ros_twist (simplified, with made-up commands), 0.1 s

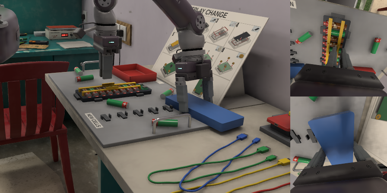R 598 -172 28, 4 -24 -97, 97 23 -1, 83. L 400 48 71, 0 0 -100, -6 100 0, 16. Base. Camera 115 -939 363, 37 87 -33, 92 -38 4

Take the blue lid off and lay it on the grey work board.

right_twist: {linear: {x: 0.000, y: 0.000, z: 0.000}, angular: {x: 0.00, y: 0.00, z: 0.00}}
right_gripper: {position: 0.094}
left_twist: {linear: {x: 0.000, y: 0.000, z: 0.000}, angular: {x: 0.00, y: 0.00, z: 0.00}}
left_gripper: {position: 0.016}
cmd_vel: {linear: {x: 0.000, y: 0.000}, angular: {z: 0.00}}
